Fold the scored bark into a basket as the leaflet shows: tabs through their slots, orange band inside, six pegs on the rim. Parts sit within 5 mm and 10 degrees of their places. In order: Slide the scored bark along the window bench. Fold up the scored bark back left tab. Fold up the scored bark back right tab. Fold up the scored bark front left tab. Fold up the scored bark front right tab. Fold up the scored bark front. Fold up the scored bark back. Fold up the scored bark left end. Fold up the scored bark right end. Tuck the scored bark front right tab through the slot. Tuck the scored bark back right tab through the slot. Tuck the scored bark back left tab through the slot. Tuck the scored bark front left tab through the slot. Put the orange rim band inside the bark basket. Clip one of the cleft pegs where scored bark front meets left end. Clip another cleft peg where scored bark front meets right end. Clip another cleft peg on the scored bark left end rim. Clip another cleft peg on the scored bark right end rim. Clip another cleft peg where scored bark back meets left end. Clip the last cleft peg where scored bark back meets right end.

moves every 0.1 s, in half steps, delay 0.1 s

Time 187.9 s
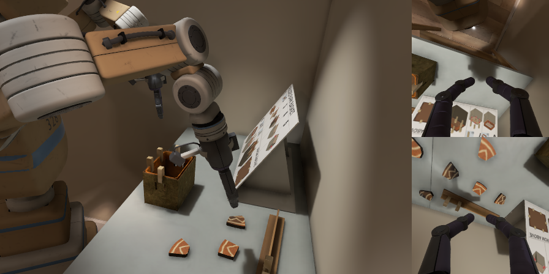C524 R518586366533594505490499599021t500480646i500518646e458516325 L463583479514599506486496599020t500519646i500482646e409503507

R566556445498554497500
R546538461498538497500
R529524475498524497500
R512510489498510497500
hold
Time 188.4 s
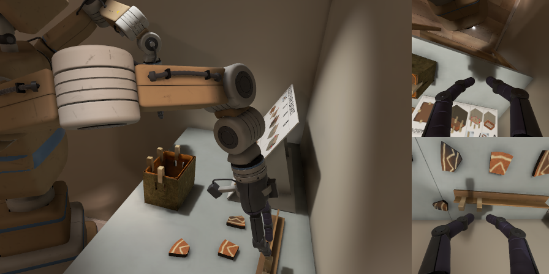C524 R534600352532594489533500594021t500480646i500518646e466523333 L464583479514599506486496599020t500519646i500482646e409503507

hold
R497496502500500500500
hold
hold
R497504502
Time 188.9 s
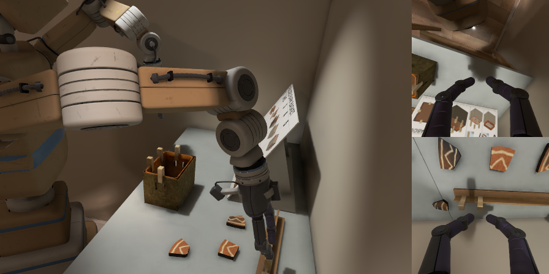C524 R535600351532594488534500594021t500480646i500518646e467523334 L463583479514599506486496599020t500519646i500482646e409503507

R497514502
R498524501
R499528503
R498524504
R497514502t500505500i500496500
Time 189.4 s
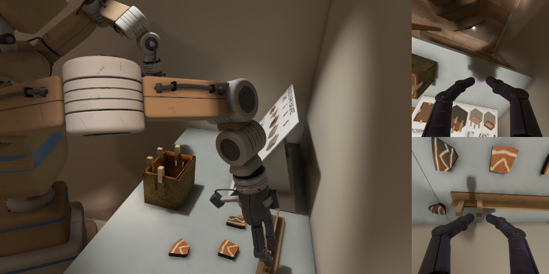C524 R535607352532594488534500594021t500480646i500518646e468527334 L463583479514599506486496599020t500519646i500482646e409503507

R496506501
Rt500505500i500496500
R497496499t500505500i500496500
Rt500505500i500496500
Rt500503500i500498500
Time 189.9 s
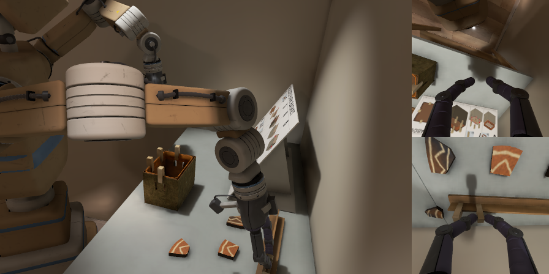C524 R535608352532594488534500594011t500487646i500514646e468527333 L463583479514599506486496599020t500519646i500482646e409503507

Rt500503498i500494498
Rt500507496i500488495
Rt500510495i500484492
R496494501i500485493
R494490499t500510496i500485494
